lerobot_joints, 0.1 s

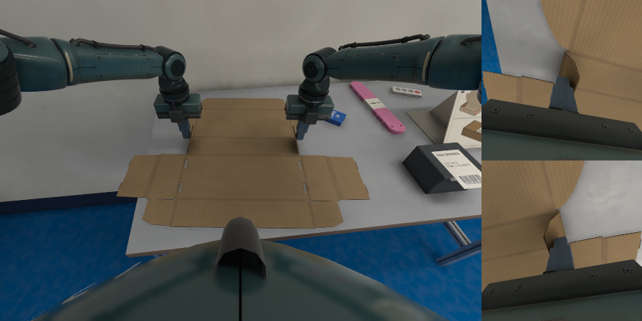R joints 97 23 -121 66 109 -66 39, 573 -173 58, 1 1 -100, -2 -100 -1, 0. L joints 96 20 -120 63 109 -68 38, 580 159 58, 0 -1 -100, 0 -100 1, 0. Torso joints 376. Base. Head 0 50. Camera 105 0 499, 64 0 -77, 0 -100 0
{"right_j1.pos": 97.2, "right_j2.pos": 22.7, "right_j3.pos": -121.3, "right_j4.pos": 66.5, "right_j5.pos": 109.0, "right_j6.pos": -66.4, "right_j7.pos": 38.9, "right_grip.pos": 0, "left_j1.pos": 95.7, "left_j2.pos": 19.8, "left_j3.pos": -119.7, "left_j4.pos": 62.7, "left_j5.pos": 108.9, "left_j6.pos": -68.1, "left_j7.pos": 37.8, "left_grip.pos": 0, "t1.pos": 375.5, "forward.pos": 0.0, "left.pos": 0.0, "turn_left.pos": 0.0, "pan.pos": -0.1, "tilt.pos": 50.0}

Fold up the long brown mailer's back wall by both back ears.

{"right_j1.pos": 94.8, "right_j2.pos": 19.2, "right_j3.pos": -120.6, "right_j4.pos": 64.4, "right_j5.pos": 108.3, "right_j6.pos": -65.5, "right_j7.pos": 40.9, "right_grip.pos": 1, "left_j1.pos": 93.3, "left_j2.pos": 16.3, "left_j3.pos": -119.0, "left_j4.pos": 60.3, "left_j5.pos": 108.2, "left_j6.pos": -67.3, "left_j7.pos": 39.6, "left_grip.pos": 0, "t1.pos": 375.4, "forward.pos": -0.2, "left.pos": -0.2, "turn_left.pos": 0.0, "pan.pos": -0.1, "tilt.pos": 50.0}
